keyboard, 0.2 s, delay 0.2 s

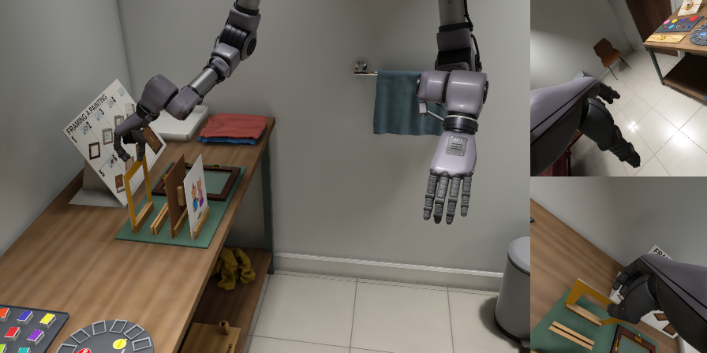R -404 768 1437, 0 100 0, -98 0 21, 26, tips 15 26 124, 22 67 125, 5 66 125, -11 41 66, -27 38 60. L 320 642 972, 0 100 0, 42 0 91, 96, tips 15 12 123, 26 -105 124, 5 -106 125, -16 -106 122, -40 -102 103. Base. Camera 996, -2 51 86, 100 4 0

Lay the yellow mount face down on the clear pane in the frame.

R> f9 w1 x11 thumb 0 1 0 index 0 -3 0 middle 0 -2 0
